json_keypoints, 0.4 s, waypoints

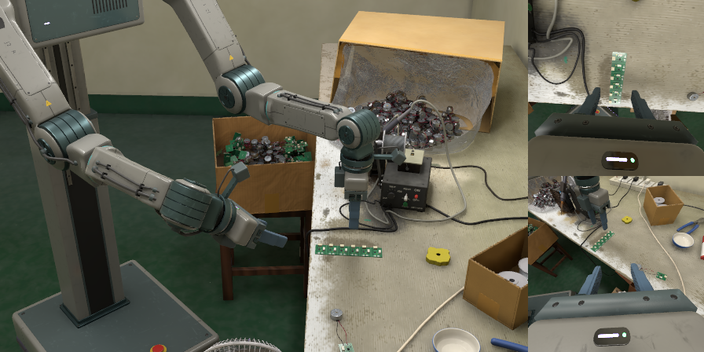R 714 36 945, 6 80 -60, 100 -7 0, 53. L 671 311 846, 0 0 -100, 70 -72 0, 56. Camera 1513 -623 1654, -68 55 -49, 64 77 -2
{"right": {"points": [706.7, -59.6, 1017.3, 677.5, 38.8, 945.2, 750.3, 33.4, 945.3]}, "left": {"points": [671.0, 311.2, 966.1, 697.4, 284.0, 846.1, 644.5, 338.6, 846.2]}}

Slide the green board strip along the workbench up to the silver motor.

{"right": {"points": [706.8, -59.5, 942.7, 677.6, 38.9, 870.6, 750.4, 33.4, 870.7]}, "left": {"points": [671.4, 311.1, 890.9, 697.8, 283.9, 770.9, 644.8, 338.5, 771.0]}}
